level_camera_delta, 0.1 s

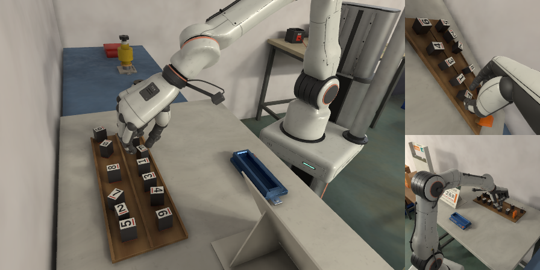R -131 414 570, -18 95 24, -77 1 -64, 12, tips 22 44 176, 22 91 177, 9 62 104, -14 57 93, -30 56 84. Base. Camera 1316, 4 54 84, 100 -7 0

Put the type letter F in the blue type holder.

R500512500500500500501t500500501i500498501m500500502r500500501l500500500
